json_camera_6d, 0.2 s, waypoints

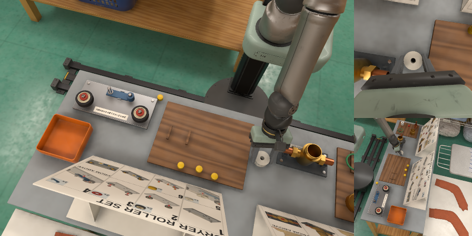R 272 132 866, -5 77 64, -100 -5 -2, 46. Camera 843, 3 -43 -90
{"arm": {"position": [0.272, 0.132, 0.866], "rotation": [-0.020, 0.637, -0.770, -0.998, -0.053, -0.018], "gripper": 0.046}}

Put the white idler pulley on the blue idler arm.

{"arm": {"position": [0.265, 0.112, 0.833], "rotation": [-0.031, 0.640, -0.768, -0.998, -0.057, -0.007], "gripper": 0.033}}
